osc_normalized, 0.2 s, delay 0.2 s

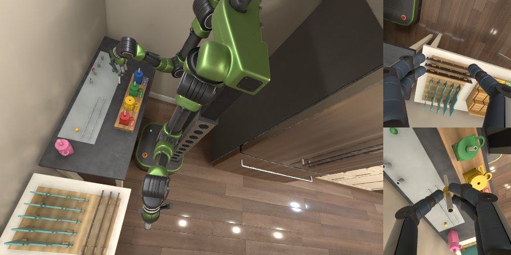R 445 -71 1090, -6 2 -100, -94 34 6, 8, tips 0 -14 146, 12 11 146, -12 11 147. L 117 632 1151, 0 0 -100, -22 97 0, 70, tips 0 44 146, 12 -43 147, -12 -43 147. Base. Camera 213 655 2012, -24 -46 -85, -94 -13 33

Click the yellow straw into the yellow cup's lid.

[-0.155, 0.143, -0.049, 0.000, 0.000, 0.000, 1.00, 0.000, 0.000, 0.000, 0.000, 0.000, 0.000, 0.000, 0.000, 0.000, 0.000, 0.000, 0.000, 0.000, 0.000, 0.000, -0.11, 0.000, 0.000, 0.000, 0.000, 0.000, 0.000, 0.000, 0.000, 0.000, 0.000, 0.000, 0.000]
